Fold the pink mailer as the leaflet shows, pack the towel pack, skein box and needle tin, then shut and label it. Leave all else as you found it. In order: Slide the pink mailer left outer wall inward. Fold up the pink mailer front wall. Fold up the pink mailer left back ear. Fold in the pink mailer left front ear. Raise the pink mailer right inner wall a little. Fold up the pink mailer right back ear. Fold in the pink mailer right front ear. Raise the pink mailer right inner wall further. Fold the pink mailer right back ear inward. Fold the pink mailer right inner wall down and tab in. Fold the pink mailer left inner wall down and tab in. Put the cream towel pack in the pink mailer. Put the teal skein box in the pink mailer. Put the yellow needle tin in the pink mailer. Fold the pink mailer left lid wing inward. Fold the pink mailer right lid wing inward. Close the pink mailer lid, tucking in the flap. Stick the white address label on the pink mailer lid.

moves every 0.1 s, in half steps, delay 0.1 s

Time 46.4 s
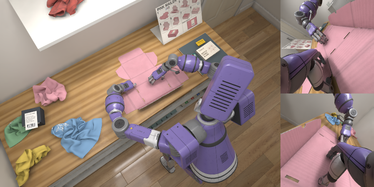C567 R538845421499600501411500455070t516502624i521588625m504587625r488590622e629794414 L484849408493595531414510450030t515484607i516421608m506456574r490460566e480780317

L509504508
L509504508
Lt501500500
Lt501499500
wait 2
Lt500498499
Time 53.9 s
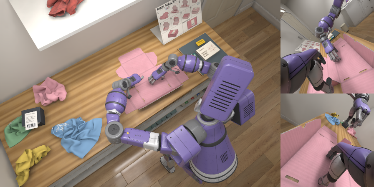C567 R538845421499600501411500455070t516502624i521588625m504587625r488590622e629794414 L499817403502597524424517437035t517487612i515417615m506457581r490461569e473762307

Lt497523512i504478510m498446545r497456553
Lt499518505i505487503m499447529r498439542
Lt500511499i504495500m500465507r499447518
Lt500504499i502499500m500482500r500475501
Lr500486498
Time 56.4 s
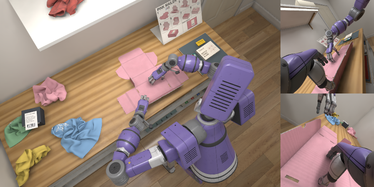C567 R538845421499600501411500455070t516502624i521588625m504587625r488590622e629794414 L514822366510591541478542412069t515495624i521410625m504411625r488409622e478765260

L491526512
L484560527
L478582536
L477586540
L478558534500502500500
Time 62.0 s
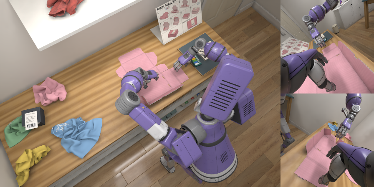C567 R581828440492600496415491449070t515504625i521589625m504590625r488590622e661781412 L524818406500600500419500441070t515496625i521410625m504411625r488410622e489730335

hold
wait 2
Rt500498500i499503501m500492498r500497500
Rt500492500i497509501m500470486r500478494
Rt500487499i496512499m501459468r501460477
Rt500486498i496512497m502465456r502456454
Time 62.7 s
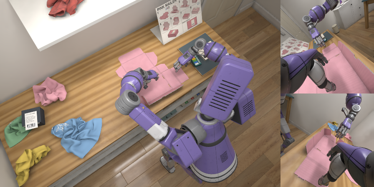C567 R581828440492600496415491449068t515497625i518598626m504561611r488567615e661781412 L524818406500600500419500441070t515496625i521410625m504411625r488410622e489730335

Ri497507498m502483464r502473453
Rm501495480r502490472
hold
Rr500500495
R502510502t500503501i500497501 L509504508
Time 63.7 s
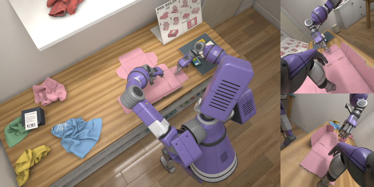C567 R585842442493600494415491448062t515495625i515599626m506544574r490540566e659786411 L538824417500600500419500441070t515496625i521410625m504411625r488410622e497736346

R502514500t500504500i500497500e500502498 L562534552e533560544
Rt500501499i500499499m500500501r500500501 L551542540502498500500e527560535
R502502500t500503500i500496500 L538562524500498500500e521568525
Rt500504500i500496500 L529566518e522562521
Rt500504499i500496499 L523560515e524552520
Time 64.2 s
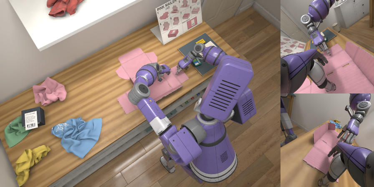C567 R585844443493600495415491448052t515501625i515593626m506543574r490541566e659786411 L550836426500600499420500441070t515496625i521410625m504411625r488410622e504752355

Rt500504498i500496497 L515552507
Rt500505494i500494493 L505538503
Rt500505493i500495492 L498528500
Rt500507489i500494490 L498522500
Rt500505491i500496493 L498520500
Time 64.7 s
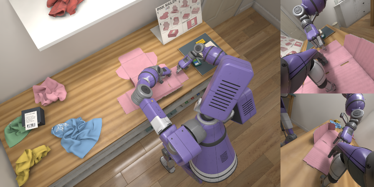C567 R585844442493600495415491448039t515510617i515583616m506544574r490541566e659786411 L552845428500600500420500441070t515496625i521410625m505412625r488410622e507760357

Rt500505491i500496492 L498526498t500499500m499499501
Rt500504498i500497499 Lm499498501
Rt500500499i500500499
Rt500503500i500497499 Lt500497500i500500501m499497502
Rt500508498i501491496m500500497r500500497 Lm498496502
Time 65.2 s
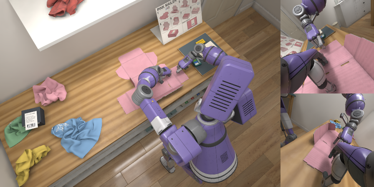C567 R585844442493600495415491448032t515514610i515579611m506544574r490541566e659787411 L552845428500600500420500441071t515498624i521411625m505413624r488410622e507760357

Rt501514497i502486495 Lt500496500
Rt501498498i500502499m500500501r500500501
Rt500494499i499507500m500500502r500500502 Lm498495501
Lt500495501i501500500
hold
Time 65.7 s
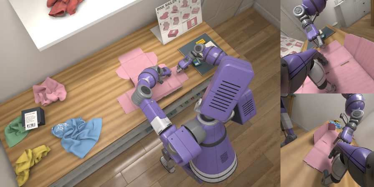C567 R585844442493600495415491448029t516517607i516577608m506544574r490541566e659787411 L552845428501600501420501441071t515497624i521410626m504412625r488410622e507760357

Ri500501500 Lm498495502
R499500506 Li501501500m498495502
R498500508 Lt499495501
Lm498494502
Lt499494500
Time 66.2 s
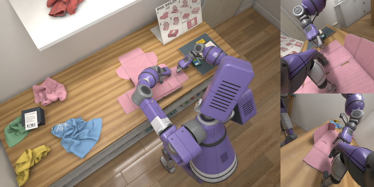C567 R585844443493600495415491448030t516516607i516578608m506544574r490541566e659787411 L552845428500600501420500441071t515497625i522411626m504412625r488410622e507760357

hold
Lt500496500i499502500m500499501
R498514502 Lt500492500i499505500m500501500
R496532501 Lm500502500
R496540499 Lt500493500i499503500m500501500
R496528499 Lt500494500i499502500
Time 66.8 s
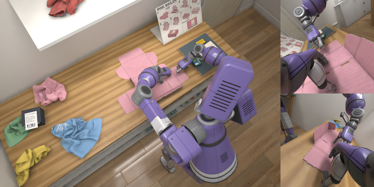C567 R585847442493600495415491448030t516516607i516578608m506544574r490541566e657789411 L552845428500600501420501441071t515498624i521412625m504412625r488410622e507760357

R498514502 Lt500495501m500500501
Li500501501
Lt500496501m500499501
hold
hold
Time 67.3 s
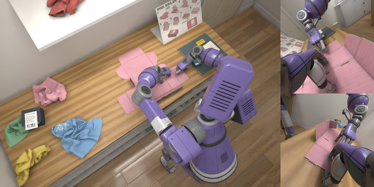C567 R585850442493600495415491448030t516516607i516578608m506544574r490541566e657789410 L552845428501600501420501440071t515497624i522412626m504412625r488410622e507760357

R498504502 Lt500493500i499502500m500501500
R494504499 Lt500492500i499503500
R489504496
R487504495 Lt500493500i499502500
R489504496 Lt500494501m500500501
R492504498 Lt500495501i499501500
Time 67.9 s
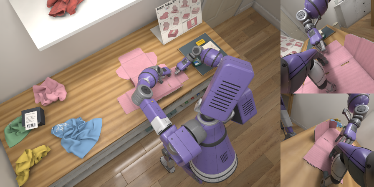C567 R583849441493600496415492448031t516515607i516578608m506544574r490541566e657789410 L552845428501600501420501441071t515498624i521412625m504412625r488410622e507760357

Rt500501499 Lt500496501m500499501
hold
Li499500500
hold
Rt500502499 Lt500495500
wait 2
Lt500496500
Rt500502499
Lt500497500
R493504496t500503499
Rt499503499
hold
Li500499500
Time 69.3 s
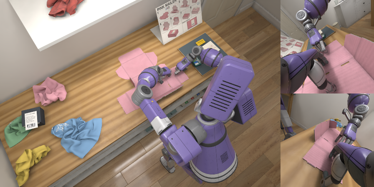C567 R583849442493600496415492448031t516515607i516578608m506544574r490541566e657790410 L552845428501600501420501440071t516498624i522412625m504412625r488410622e507760357

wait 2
R492500498
R492496498
R492492498
R493488496t500504498
R491482496
R489476496
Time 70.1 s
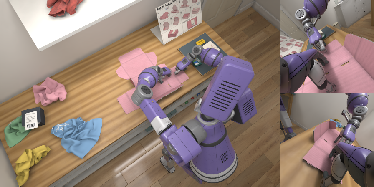C567 R583847441493600495415492448031t516515608i516578608m506544574r490541566e657789411 L552845428501600501420501441071t516498624i522412625m504412625r488410622e507760357

R485474493
R483472492
R480472489
R478474489t499504497
R476476487
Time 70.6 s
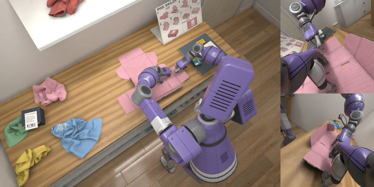C567 R581840440493600496415492448031t516515607i516578608m506544574r490541566e658786411 L552845428501600501420501441071t516498624i522412625m504412625r488410622e507760357

R475478484
R473480484
R474484486
R480492489t499500499
R489500496
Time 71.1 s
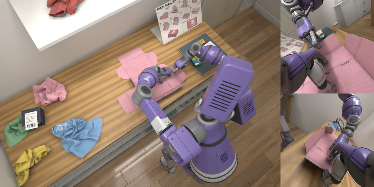C567 R576834437493600496415492448027t516519606i516578608m506544574r490541566e657785412 L552845428500600501420501440071t516498624i522412625m504412625r488410622e507760357

Rt500498500
hold
Rt500498500
R498504502
R507504508
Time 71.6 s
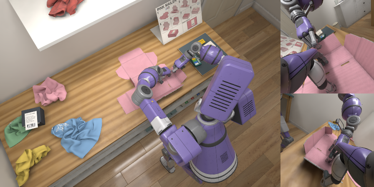C567 R576834437493600495415491448030t516516607i516578608m506544574r490541566e657786412 L552845428500600501420501440071t516498624i522412625m504412625r488410622e507760357

R515496516t500499500 L497520495
R508468537 L497496495
R489442551502500500500 L491472492
R456456544510500508500 L465468480t499500500
R432488528521500515500 L432482463
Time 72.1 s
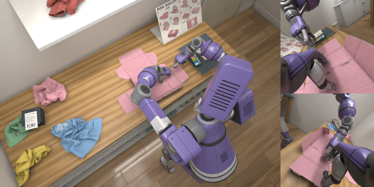C567 R574826446490599498415491448030t516516607i516578608m506544574r490541566e652783415 L549841426500600500420500441069t515495624i522411625m504411626r488410622e504756355

R422508518527500518500e472512504 L414498451
R422514518528500520500e473514502 L411500450
R440538512521500515500 L412500450
R458564505512500509500 L412500452
R467582499507500506500 L412502450
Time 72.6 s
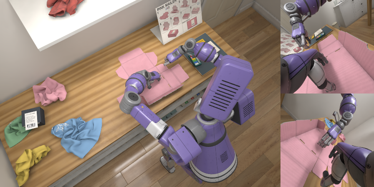C567 R557833450478596516417490445030t516516607i516578608m506544574r490541566e645788415 L527840414500600500420500441070t515496624i522411625m504411626r488410622e489755341

R472576498507502504500 L418504454
R484550499 L449516471
L478528487
L500530500
R500500500 L502524500
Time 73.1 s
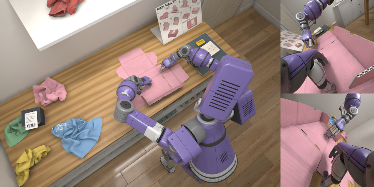C567 R554844450476595519417490446030t516516607i516578608m506544574r490541566e641793413 L516845407500600500419500441070t515496624i522411625m504411626r488410622e484758334

L500520500
L498524498m500498500
L498524498i499500500
Lt500499501m499497501
Lm499496501
hold
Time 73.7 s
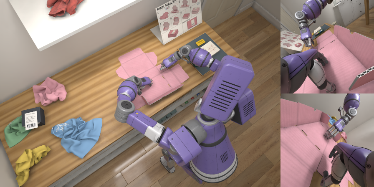C567 R554843450476595519417490446030t516516607i516578608m506544574r490541566e641793413 L516845408500600500420500441069t515496624i521411625m505413624r488410622e484759334

hold
Lm499495502
R500512502
R497530503 Li499499501m499494502
R497538503 Lm498494502
R498528502 Lt501499500
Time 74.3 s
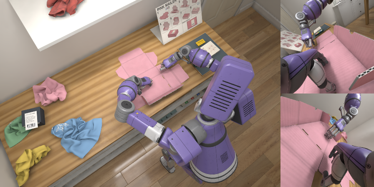C567 R553847450476595519417490446030t516516607i516578608m506544574r490541566e640795412 L516845408500600500419500441069t515496625i521411626m504413625r488410622e484759334

R498514502 Lm498493501
hold
Li500499499m498493501
Lm499493501
hold
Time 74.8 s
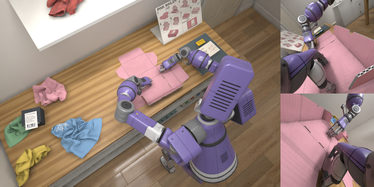C567 R553849450476595519417490446030t516516607i516578608m506544574r490541566e640796412 L516845408500600501419501441070t515496624i521410625m504411625r488410622e484759334

R498504502
R494504499 Li500501500
R490504498 Lm499493501
R489504496500498502500 Lm499492502
hold
hold
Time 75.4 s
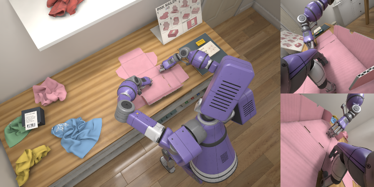C567 R553849450476595520417490446032t516514607i516578608m506544574r490541566e640796412 L516845408500600501419500441070t515496624i521410625m504412625r488410622e484759334

Rt500502500
R494506499
Rt500503499 Lm498491502
Lt500498501
hold
Rt499503499 Lm498490502
L498526498
R492502498
R492500498 Lt500499500
R490496498t500503499
R490492498
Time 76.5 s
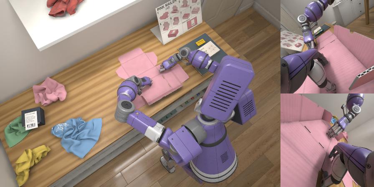C567 R553849450476595519417490445031t516515608i516578608m506544574r490541566e640796412 L516845408500600501419500441069t515496625i521411625m504411625r488410622e484759334

R490486498 Lt500499499m498489501
R491480496
R487476495t499504498
R485474495 Lt499498500m498489502
R483474492
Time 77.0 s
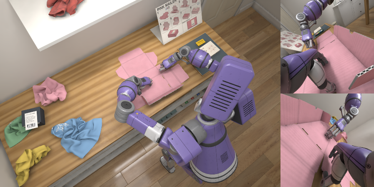C567 R552844449476595519417490446031t516515608i516578608m506544574r490541566e640794413 L516845408500600501419501441070t515496624i521411625m504411625r488410622e484759334

R482476490t499504498
R478478489
R476480489 Lt499498501m498488502
R474482486
R472486486
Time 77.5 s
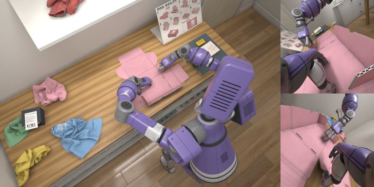C567 R550837448476595520417490446029t515517607i516578608m506544574r490541566e640792414 L516845408500600501420501441070t515496624i521411625m504411625r488410622e484759334

R476492489
Rt501501500
Rt501500500
Rt501499500
Rt501499500
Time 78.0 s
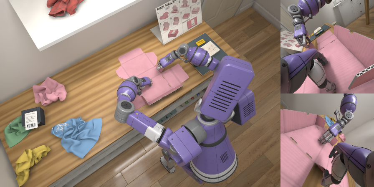C567 R547835446476595520417490445028t515518606i516578608m506544574r490541566e638792414 L516845408500600501420501441069t515495625i521411625m504411625r488410622e484759334

Rt501498500 Lt499499500
R498504510498500502500
R503498525495500503500t501498500 Lt499500500m498488501
R515508536494498509500
R531534535491496512500t500499500
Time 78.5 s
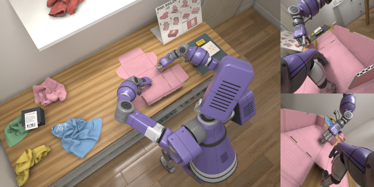C567 R547834449474595518417487445030t516516607i516578608m506544574r490541566e637792414 L516845408500600501420501441069t515495624i521411625m504411625r488410622e484759334

R533562526492496510500
R519574514496498507500t499500500
R496560499
R472530486500500500500
R463494484501502496500e489494506 Lt499500500
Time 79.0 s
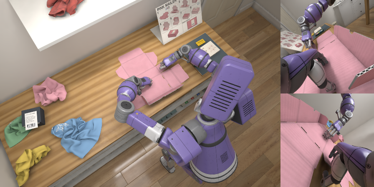C567 R551848451467593513420479444030t516516607i516578608m506544574r490541566e635798411 L516845408500600501420501440070t515495624i521411625m504410625r488410622e484759334

R465470484504502493500 Lm499489501
R470458487506504489500
R465458482509506486500
R458464479510506482500
R450474475512506482500 Lm499490501
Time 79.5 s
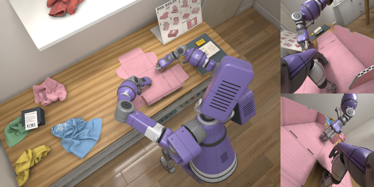C567 R542840447476595519416490446030t516516607i516578608m506544574r490541566e633793415 L516845408500600501420501440070t516496624i521411625m504410625r488410622e484759334

R445486472510506482500
R443500471510506484500 Lt498500500
R445514472507504485500
R447528470507504485500
R452540475509506486500t501500500 Lm499491501
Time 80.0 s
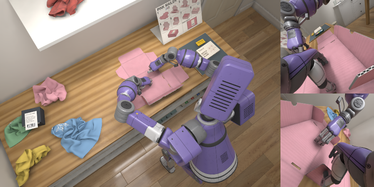C567 R530839440491596528414507450030t516515607i516578608m506544574r490541566e620791415 L516845408500600501420501440070t515496624i521411625m504410625r488410622e484759334

R461550479509504488500
R472544486506502491500
R485526495
R496508501 Lt497500500
Rt499500500
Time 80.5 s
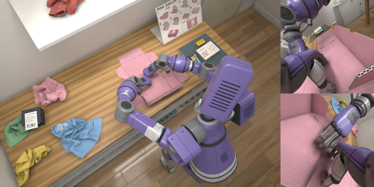C567 R523847436500594533413516453030t517515607i516578608m506544574r490541566e612793413 L516845408500600501420501440070t515496624i521411625m504410625r488410622e484759334

Lr499501500
Lm499492501
hold
Lm499492502
R509486508497500503500e514490509
R523454517494498511500
R541434529490494516500 Lm499492502
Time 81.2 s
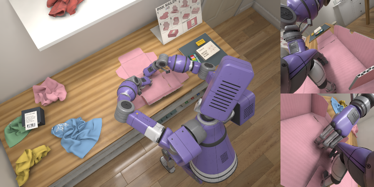C567 R524845436498595532413514453030t516515607i516578608m506544574r490541566e616791415 L516845408500600501420501440070t515496624i521411625m504410625r487410622e484759334

R556438537490494516500
R556442537491494514500
R541438527492496510500 Lm499492502
R541438511490502508500 Lm499492502
R554448487482510508500 Lt497500501
